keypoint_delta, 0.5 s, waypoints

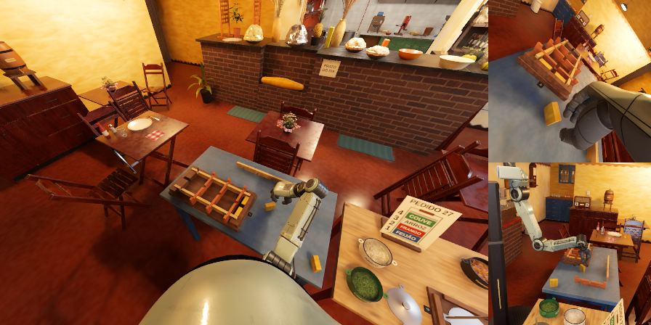R 195 774 463, 8 99 15, -85 -1 53, 22, tips 20 36 149, 31 77 149, 8 77 149, -14 48 80. Base. Head -7 46. Camera 887, 0 72 69, 100 0 0

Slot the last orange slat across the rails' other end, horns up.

R656523484477503469486504466t500500500i500500500m500500500r500500500
